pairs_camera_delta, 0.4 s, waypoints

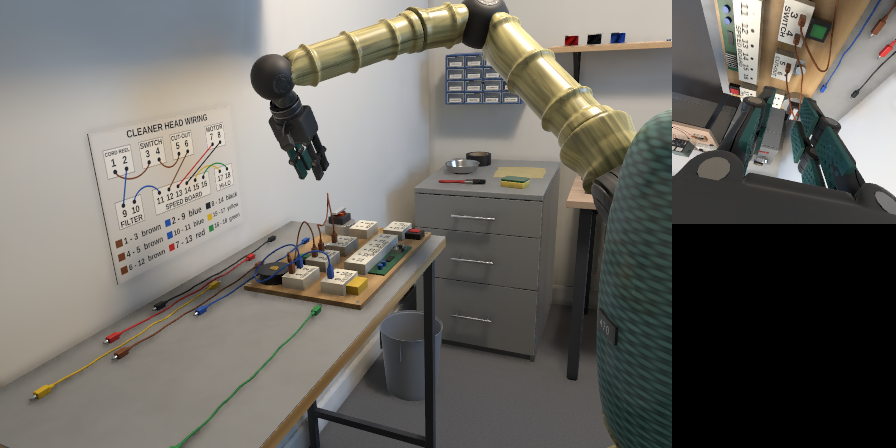R -53 -127 1223, 30 67 68, -88 -9 47, 30. Camera 499, -6 -95 -31

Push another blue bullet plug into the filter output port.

position x=-44 y=-31 z=+134 rotation rx=+17.2 ry=+2.3 rz=-9.0
